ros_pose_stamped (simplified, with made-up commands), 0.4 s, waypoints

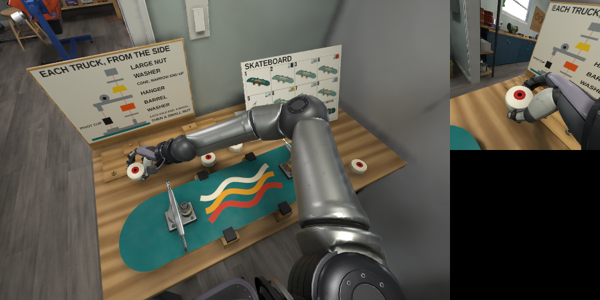R 537 70 105, -6 59 -81, 92 35 19, 48, tips 13 8 105, 20 68 105, 5 69 105, -8 36 47. Base. Head -25 52. Camera 119 -33 635, 56 -26 -79, -42 -91 0
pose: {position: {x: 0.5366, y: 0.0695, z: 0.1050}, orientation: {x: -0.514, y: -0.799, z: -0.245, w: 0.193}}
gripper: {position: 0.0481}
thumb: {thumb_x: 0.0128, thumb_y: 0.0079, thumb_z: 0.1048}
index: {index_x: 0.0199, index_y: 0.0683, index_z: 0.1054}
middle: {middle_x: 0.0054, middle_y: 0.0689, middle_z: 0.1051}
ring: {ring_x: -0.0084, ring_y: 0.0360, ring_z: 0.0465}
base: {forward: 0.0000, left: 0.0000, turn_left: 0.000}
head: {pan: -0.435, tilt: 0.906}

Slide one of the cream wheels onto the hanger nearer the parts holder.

pose: {position: {x: 0.5212, y: 0.0393, z: 0.1487}, orientation: {x: -0.383, y: -0.887, z: -0.255, w: -0.033}}
gripper: {position: 0.0330}
thumb: {thumb_x: 0.0138, thumb_y: 0.0232, thumb_z: 0.1035}
index: {index_x: 0.0197, index_y: 0.0613, index_z: 0.1052}
middle: {middle_x: 0.0054, middle_y: 0.0617, middle_z: 0.1034}
ring: {ring_x: -0.0083, ring_y: 0.0360, ring_z: 0.0465}
base: {forward: -0.0001, left: 0.0000, turn_left: 0.000}
